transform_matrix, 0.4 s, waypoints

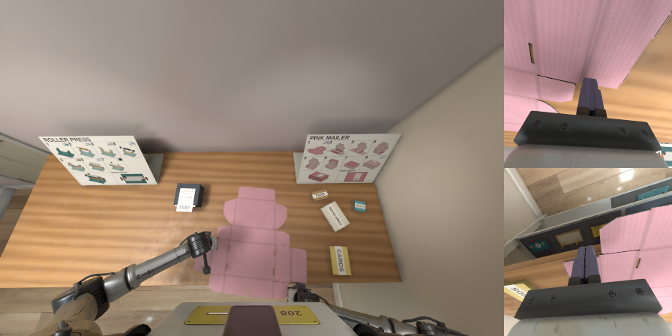R -17 -189 37, 0 0 -100, 8 100 0, 0. L 178 199 40, 0 0 -100, 1 100 0, 0. Base. Head 0 69. Camera 216 0 908, 36 0 -93, 0 -100 0
right matrix: -0.997 0.082 0.001 -0.017 0.082 0.997 0.001 -0.189 -0.001 0.001 -1.000 0.037; gripper: 0.000
left matrix: -1.000 0.005 0.001 0.178 0.005 1.000 -0.001 0.199 -0.001 -0.001 -1.000 0.040; gripper: 0.000
base: 0.000 0.000 0.000
head: -0.002 1.198

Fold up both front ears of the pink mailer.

right matrix: -0.996 0.092 0.002 -0.017 0.092 0.996 0.000 -0.190 -0.002 0.000 -1.000 0.037; gripper: 0.005
left matrix: -0.998 0.062 0.002 0.073 0.062 0.998 -0.002 0.208 -0.002 -0.002 -1.000 0.037
